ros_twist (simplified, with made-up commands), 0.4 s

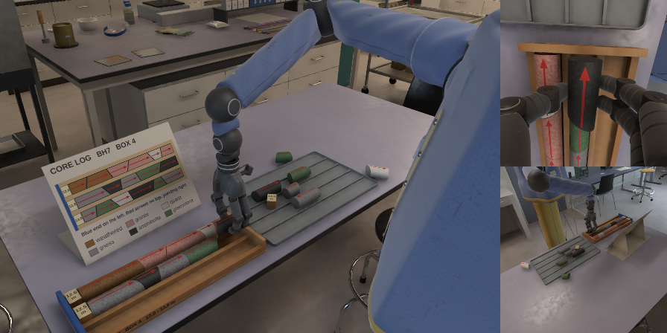R 635 -181 92, 0 0 -100, -93 36 0, 35, tips 0 -30 176, 15 28 178, -15 28 178. Base. Camera 101 650 857, 42 -75 -51, -87 -49 0

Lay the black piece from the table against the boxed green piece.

twist: {linear: {x: 0.001, y: -0.008, z: -0.016}, angular: {x: -0.18, y: -0.07, z: 0.04}}
gripper: {position: 0.021}
thumb: {thumb_x: 0.000, thumb_y: 0.000, thumb_z: 0.000}
index: {index_x: 0.000, index_y: 0.000, index_z: 0.000}
middle: {middle_x: 0.000, middle_y: 0.000, middle_z: 0.000}
cmd_vel: {linear: {x: 0.000, y: 0.000}, angular: {z: 0.003}}
